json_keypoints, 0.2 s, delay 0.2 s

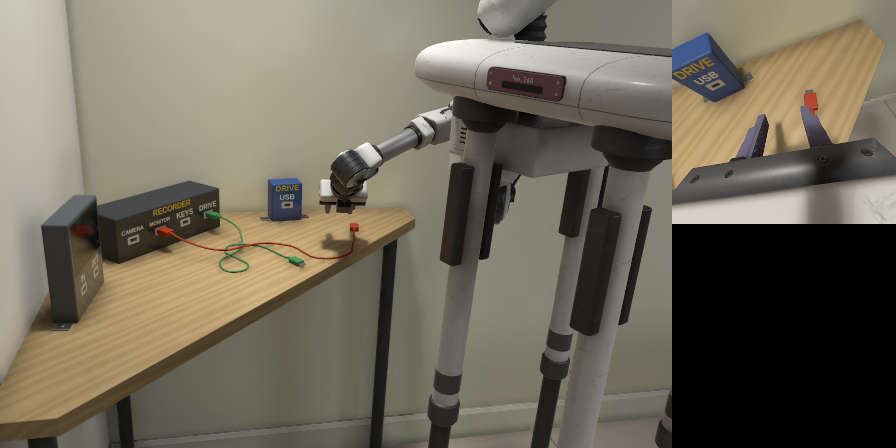R 653 62 74, 67 -34 -66, -46 -89 -1, 46. Base. Camera -597 885 559, 79 -52 -33, -53 -84 4
{"arm": {"points": [572.0, 102.5, 153.2, 667.9, 90.9, 74.7, 637.5, 32.4, 73.8]}, "base": [0.0, 0.0, 0.000]}

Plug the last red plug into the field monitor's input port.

{"arm": {"points": [577.1, 63.7, 132.3, 669.5, 39.7, 52.6, 631.6, -14.2, 52.1]}, "base": [0.0, 0.1, 0.000]}
